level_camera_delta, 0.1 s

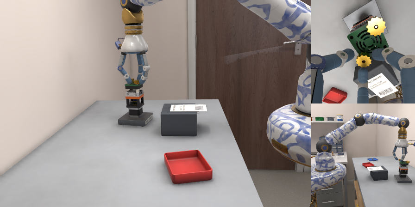R -71 160 921, 0 100 -1, 97 0 25, 33, tips 0 -24 146, 21 12 146, -21 12 146. Base. Camera 322, -1 26 97, 100 4 0

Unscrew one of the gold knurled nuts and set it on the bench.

R500500500501554500501t500500500i500500500m500500499
